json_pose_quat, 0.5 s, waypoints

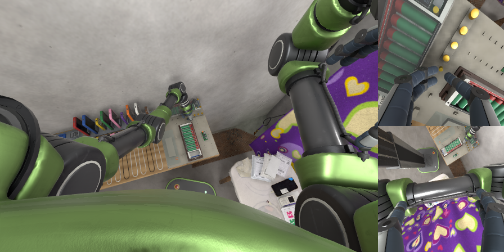R 271 -207 1622, 0 0 -100, 100 0 0, 126, tips 0 -75 146, 12 74 147, -12 74 147. L 561 108 887, 0 0 -100, -63 -77 0, 11, tips 0 15 145, 12 -14 147, -12 -14 146. Base. Head 10 66. Camera 94 10 1814, 40 7 -91, 17 -99 0
{"right": {"position": [0.271, -0.207, 1.622], "rotation": [0.001, -0.707, -0.707, 0.001], "gripper": 0.126, "thumb": [0.000, -0.075, 0.146], "index": [0.012, 0.074, 0.147], "middle": [-0.012, 0.074, 0.147]}, "left": {"position": [0.561, 0.108, 0.887], "rotation": [0.001, -0.942, 0.336, -0.001], "gripper": 0.011, "thumb": [0.000, 0.015, 0.145], "index": [0.012, -0.014, 0.147], "middle": [-0.012, -0.014, 0.146]}, "base": [0.000, 0.000, 0.000], "head": [0.170, 1.149]}

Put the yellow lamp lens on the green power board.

{"left": {"position": [0.562, 0.108, 0.868], "gripper": 0.012, "middle": [-0.012, -0.013, 0.146]}, "head": [0.168, 1.147]}
